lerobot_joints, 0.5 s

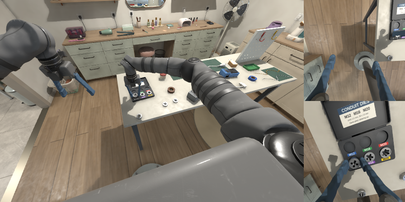R joints 83 13 -95 65 -123 97 -151, 623 -47 42, 0 0 -100, -8 -100 0, 37. L joints 89 45 -75 99 139 -130 89, 536 234 228, 0 0 -100, -21 -98 0, 124. Camera 93 -22 601, 60 -18 -78, -28 -96 0
{"right_j1.pos": 82.7, "right_j2.pos": 12.7, "right_j3.pos": -95.3, "right_j4.pos": 65.5, "right_j5.pos": -123.4, "right_j6.pos": 96.9, "right_j7.pos": -151.3, "right_grip.pos": 30, "left_j1.pos": 88.7, "left_j2.pos": 44.8, "left_j3.pos": -75.3, "left_j4.pos": 98.9, "left_j5.pos": 138.5, "left_j6.pos": -130.5, "left_j7.pos": 89.4, "left_grip.pos": 100}

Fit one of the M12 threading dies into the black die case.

{"right_j1.pos": 81.8, "right_j2.pos": 12.3, "right_j3.pos": -95.5, "right_j4.pos": 64.7, "right_j5.pos": -123.6, "right_j6.pos": 96.0, "right_j7.pos": -151.2, "right_grip.pos": 23, "left_j1.pos": 88.7, "left_j2.pos": 44.8, "left_j3.pos": -75.3, "left_j4.pos": 98.9, "left_j5.pos": 138.5, "left_j6.pos": -130.5, "left_j7.pos": 89.4, "left_grip.pos": 100}
